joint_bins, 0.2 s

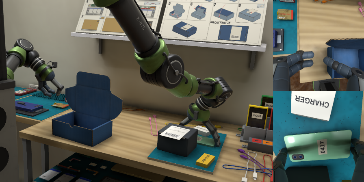R joints 14 35 44 38 -93 66, 640 -285 836, 4 1 -100, 11 -99 0, 126, tips 0 -88 138, 12 88 138, -12 88 138. L joints 34 -14 124 54 -108 68, 413 293 959, 43 -7 -90, 2 -100 9, 22, tips 0 20 130, 12 -19 130, -12 -19 131. Torso joints 705. Base. Camera -442 -691 1308, 81 53 -24, 56 -83 5

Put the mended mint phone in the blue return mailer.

128 128 128 128 128 128 255 128 126 127 128 124 130 128 126 129 128 128 128 128 128 128 44 128 128 128 128 128 128 128 128 128 128 128 128 128
